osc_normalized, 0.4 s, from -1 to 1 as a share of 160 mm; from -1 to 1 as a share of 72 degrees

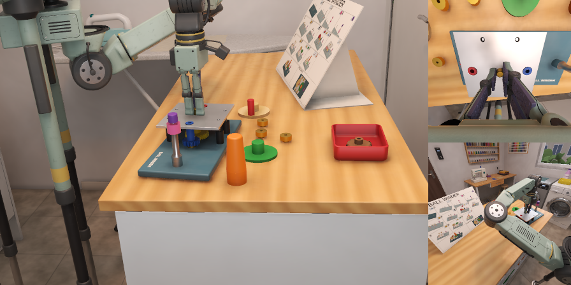R 454 -347 94, 0 0 -100, -49 -87 0, 12. Base. Camera 253 -1428 473, 20 90 -40, 97 -24 -6

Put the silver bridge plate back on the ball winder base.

[0.001, -0.001, -0.056, 0.000, 0.000, 0.000, 0.99, 0.000, 0.000, 0.000]
